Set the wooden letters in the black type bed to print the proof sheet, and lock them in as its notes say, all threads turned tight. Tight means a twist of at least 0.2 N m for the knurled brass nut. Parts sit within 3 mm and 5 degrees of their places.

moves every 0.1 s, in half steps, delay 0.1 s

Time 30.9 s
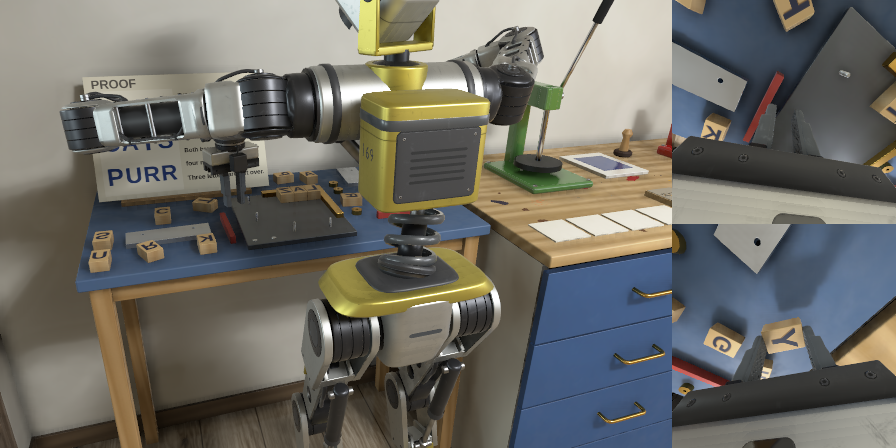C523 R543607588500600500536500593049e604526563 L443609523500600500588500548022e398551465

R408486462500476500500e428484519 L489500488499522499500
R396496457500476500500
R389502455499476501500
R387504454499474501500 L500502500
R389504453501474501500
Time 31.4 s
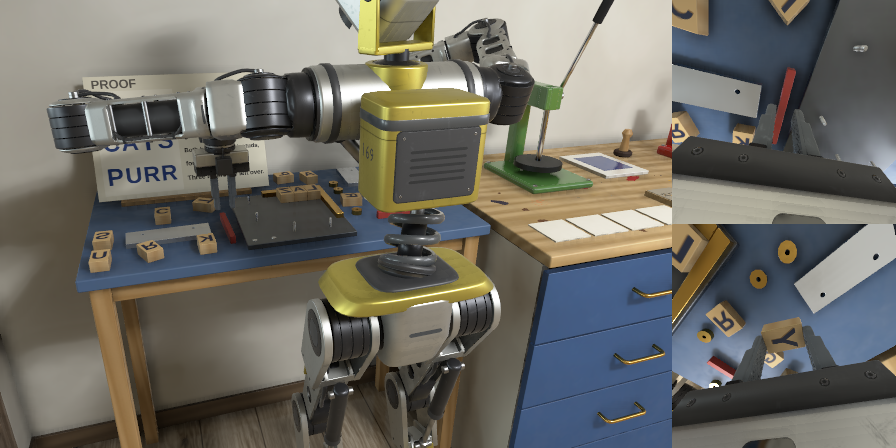C523 R516604577501600499515500599049e580525567 L441609520500600500594500535022e397550463

R390502454501476501500
R390502454499476501500e394506488
R390504454499474501500e393512481
R389504455501474501500
R390504454501474501500
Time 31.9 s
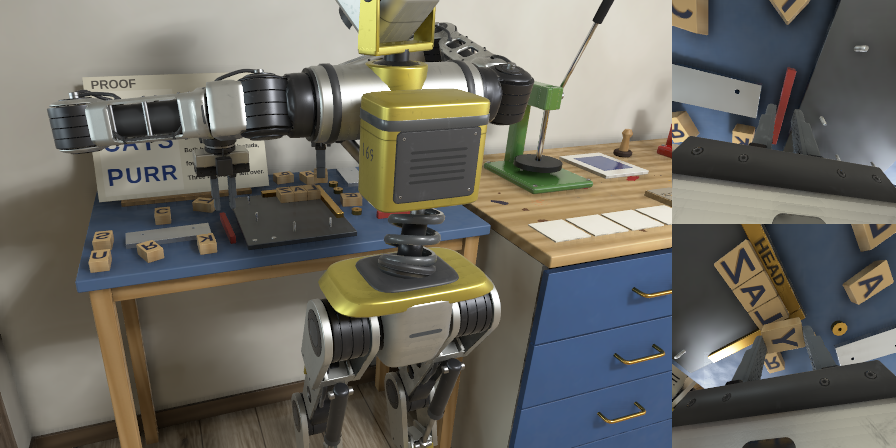C523 R487605565501600499491501600049e552529564 L441609520500600500594500535022e397550463

R397502456501476501500
R408502462501476501500
R435502473501482501500
R461502484500488500500
R482500495
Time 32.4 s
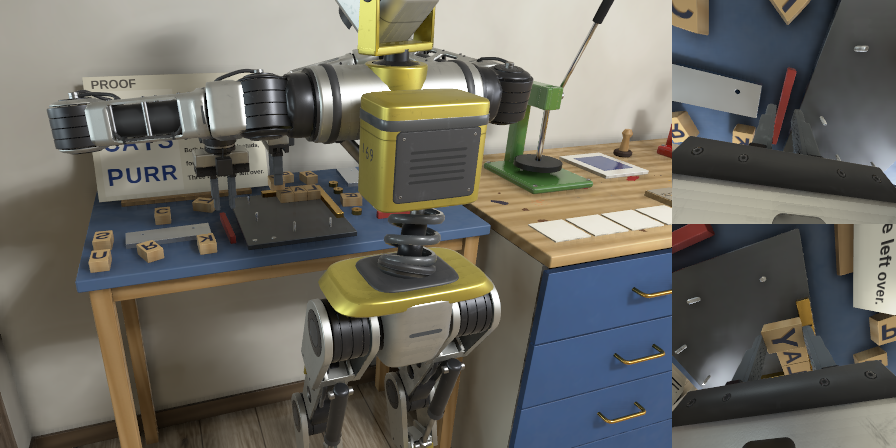C523 R464606555501600500471500596049e533534554 L441609520500600500594500535022e397550463

hold
hold
hold
hold
R500502500
R501508499
